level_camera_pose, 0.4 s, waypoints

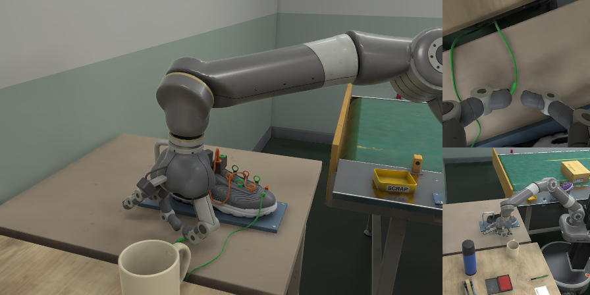R -70 433 649, -7 100 7, -74 -10 66, 10, tips 0 -18 157, 30 125 157, 0 16 159, -30 123 159. Camera 452, 0 37 93, 100 -1 0
R483608412493600507426490566010t500500500i500500500m500500500r500500500

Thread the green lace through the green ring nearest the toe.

R482612411493600507425490565010t500500501i500499501m500499501r500502498
